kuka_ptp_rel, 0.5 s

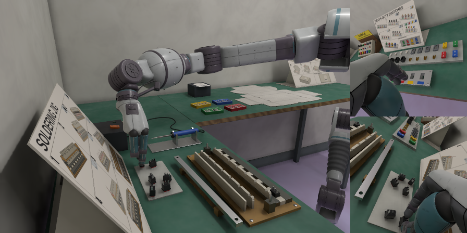R joints 98 71 -63 66 112 -67 -57, 768 -644 843, 0 -1 -100, 72 70 0, 0, tips 21 42 152, 25 71 154, 9 54 89. L joints 122 30 -75 113 58 -97 77, 718 -23 1033, 0 0 -100, -100 0 0, 119, tips 22 14 152, 30 -130 154, 6 -130 154. Torso joints 340. Camera 1232 -228 1174, -80 -50 -32, -52 85 -3

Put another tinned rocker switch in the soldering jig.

R: PTP_REL {A1 1.32, A2 2.58, A3 0.83, A4 9.75, A5 -1.94, A6 0.22, A7 8.30}
R: GRIP(0.0)
R: SET_middle({middle_x 0.0, middle_y 0.1, middle_z -6.0})
L: PTP_REL {A1 -0.03, A2 -0.04, A3 -0.03, A4 -0.07, A5 -0.03, A6 0.03, A7 -0.03}
